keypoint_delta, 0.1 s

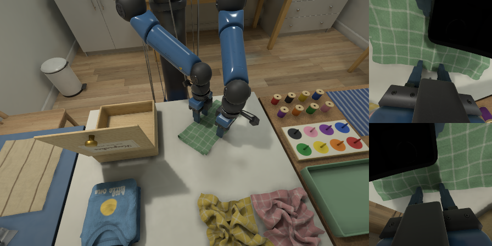R 49 595 462, 4 100 -3, -66 0 -75, 44. L 137 595 385, -4 100 3, 65 0 76, 40. Base. Camera 609, -3 81 58, 100 4 0

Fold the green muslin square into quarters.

R500501499497500499503501505 L500502500497500497503500504 B500500500
